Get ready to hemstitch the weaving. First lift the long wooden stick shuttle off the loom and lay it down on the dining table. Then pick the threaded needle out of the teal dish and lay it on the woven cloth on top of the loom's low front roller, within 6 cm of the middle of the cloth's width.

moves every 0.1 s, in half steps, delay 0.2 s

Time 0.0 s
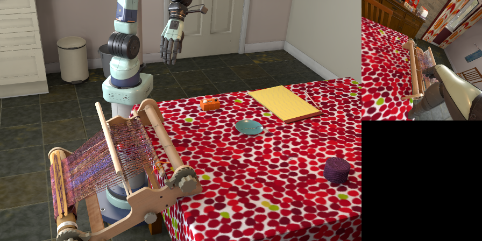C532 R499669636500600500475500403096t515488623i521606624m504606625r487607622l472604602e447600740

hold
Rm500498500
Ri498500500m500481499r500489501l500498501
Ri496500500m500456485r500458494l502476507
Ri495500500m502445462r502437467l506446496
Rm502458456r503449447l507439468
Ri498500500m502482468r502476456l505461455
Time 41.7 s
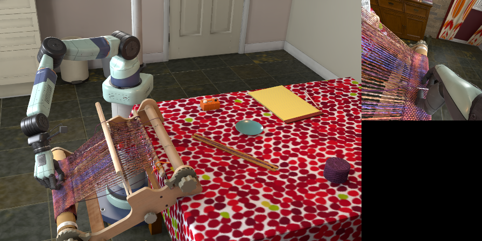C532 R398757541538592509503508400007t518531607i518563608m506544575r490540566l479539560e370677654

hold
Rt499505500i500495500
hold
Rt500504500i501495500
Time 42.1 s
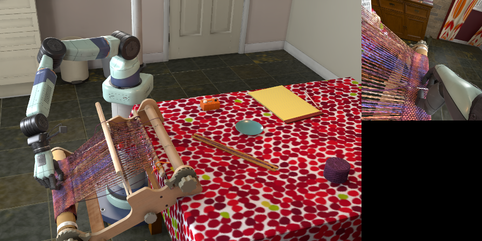C532 R398757541538592509503508400006t518532606i518562608m506544575r490540566l479539560e370678655

Rt500502500i500495500
Ri500495500
Rt500502500i500495500
Rt500502500i500495500
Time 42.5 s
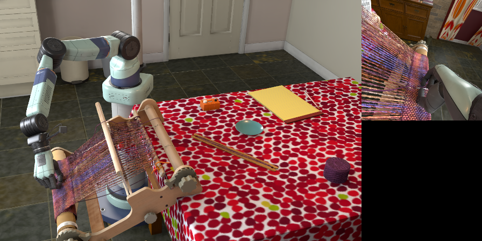C532 R398757541538592509503508400000t517536606i519555608m506544574r490540566l479539560e370678655

Rt500503500
Rt500504500i500498500
Rt500504500
Rt500504500
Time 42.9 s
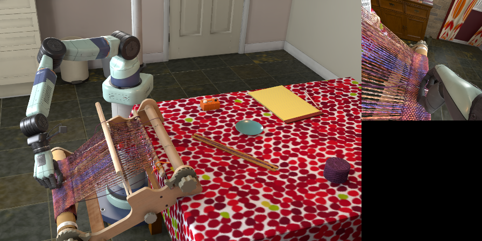C532 R398757541538592508503508400000t517539607i519552608m506544574r490540566l479539560e370678654

Rt501501498i501497498m500500499
Rt501504497i501494497m500500497r500501498l500500498
Rt501505496i501493496r500500497
Rt501504497i501495497m500500497l501500497
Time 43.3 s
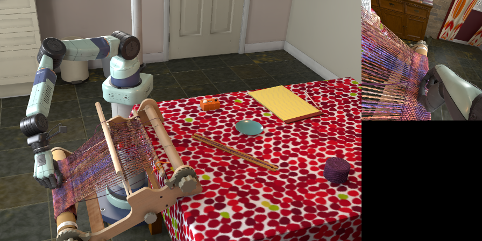C532 R398757541538592509503508400000t517539607i519552608m506544573r490540566l479539559e370678655

Rt500502499i500498499m500500497r500500497
Rm500500497r500500497l500500498
Rm500500497l500500498
Rm500500497r500501498l500501498
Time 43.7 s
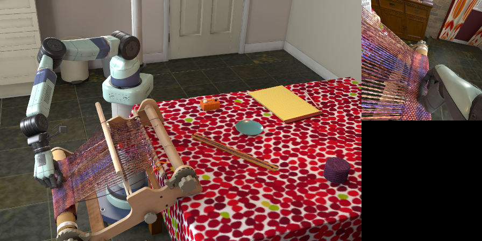C532 R398757541538592509503508400000t518539606i519551608m506544569r490540562l479539556e370678655

hold
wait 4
R500500497497494500500
R502498494494488498500
R505498488490478496500
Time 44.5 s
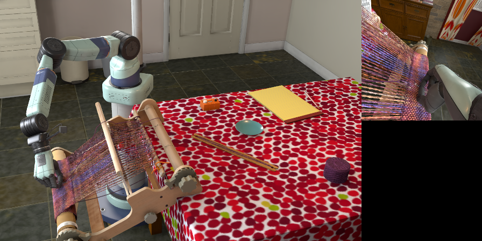C532 R398757541538592509503508400000t518539606i519551608m507544567r490541560l479540554e370678655

R509496484486468495500
R512496481483462495500
R513496479480458493500
R513498479480458493500
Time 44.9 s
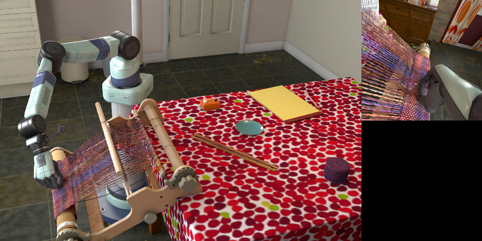C532 R399757539538592508515502401000t518539607i519551608m507544567r490541560l479540554e370685654

R512498481480458493500
R510498482480460493500
R512498484483464493500
R509500487484470494500
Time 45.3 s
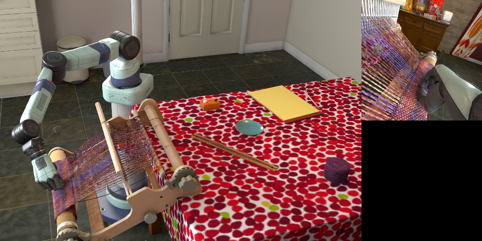C532 R401756536539592507537491408000t518539607i519551608m507544567r490541560l479540554e374694649

R511500491488476495500
R507502495
hold
hold
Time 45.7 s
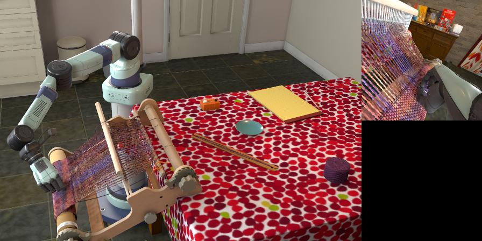C532 R402756534541591506551483416000t518539607i519551608m507544567r490541560l479540554e380700645

hold
hold
Rt500501499i500499499
Rt500500501i500499500
Rt500498500i500502500
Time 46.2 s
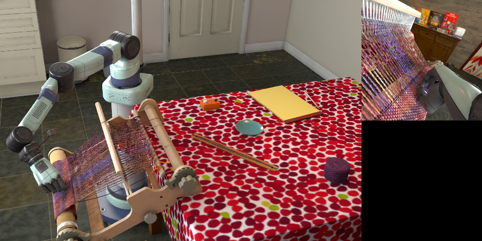C532 R403756534541591506553482417000t518539607i519551608m507544567r490541560l479540554e380700644

Rt500495500i499505500
Rt500491501i499511500m500500502r500500502l500500501
Rt500492501i499508500m500499503r500499503l500499502
Rm500498504r500499504l500499504
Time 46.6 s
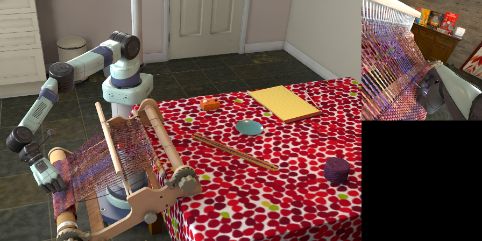C532 R403756534541591506553482417000t518535607i519556608m506544567r490541560l479540554e380700644

Rt500497500m500500505r500500504l500499504
Rt500497500m500501504r500500502l500500502
Rm500501503r500500502l500500502
Rt500498500
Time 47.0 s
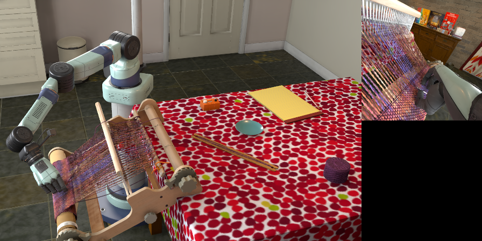C532 R403756534541591506553482417007t517530606i518561608m507543572r490540565l478539559e381700644

Rt500499500
hold
hold
hold
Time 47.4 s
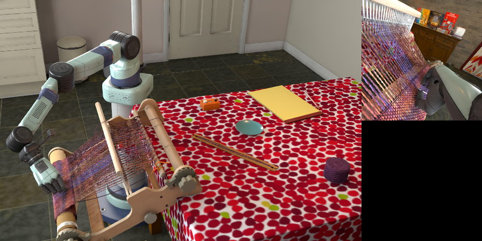C532 R403756534541591506553482417008t517529606i518561608m507543574r490540566l478539560e381700644

Rt500500501
hold
Rt500501501
R499500499
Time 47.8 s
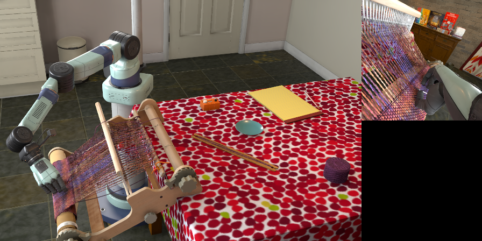C532 R403756534541591506553482417008t517530606i518561608m507543574r490540566l478539560e380700644

R493494499t500501500
R489492501
hold
Rt500502500
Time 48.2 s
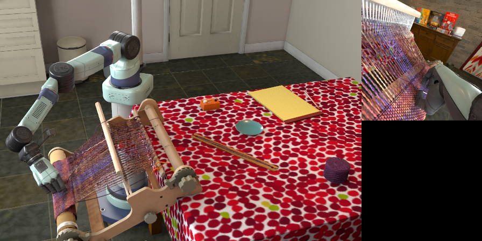C532 R402756534541591506553482417007t518531607i518561608m507543574r490540566l478539560e381700644

hold
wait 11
R493486502t499490500i499510500
R486472504t498483503i497519502
R476450508
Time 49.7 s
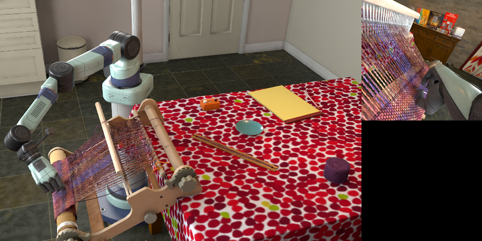C532 R401755534541591506553482417005t518532607i518562608m507543574r490540566l478539560e380699644

R470432513t498489502
R460412521t499495500e469456523
R455398527e463450529
R455394532
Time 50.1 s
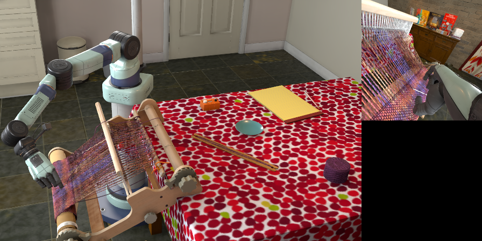C532 R398748535541591506553482417032t515515610i515580610m507543574r490540566l478539560e377694646

R458400535
R466418532
R475436526500498500500
R485460516
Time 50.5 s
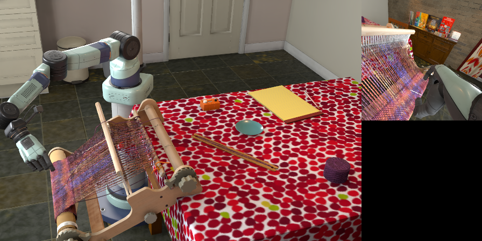C532 R391732540541591506553482417033t515513609i515580610m507543574r490540566l478539560e371686652

R492478509
hold
hold
hold
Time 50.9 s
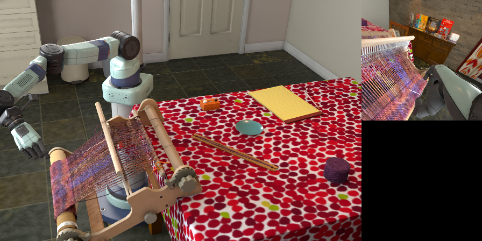C532 R389725543541591506553482417033t515513609i515580610m507543574r490540566l478539560e370683654

hold
hold
hold
hold
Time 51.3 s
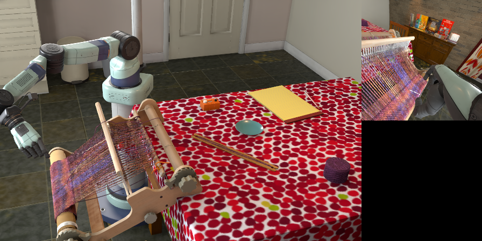C532 R388725543541591506553482417033t515513609i515580610m507543574r490540566l478539560e370683654

hold
hold
hold
hold
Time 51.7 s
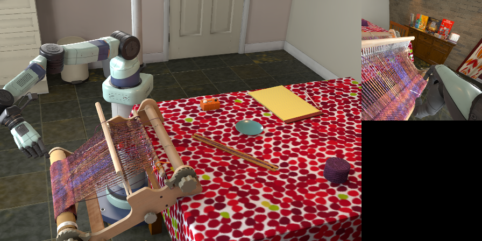C532 R388725543541591506553482417033t515513609i515580610m507543574r490540566l478539560e370683654

done
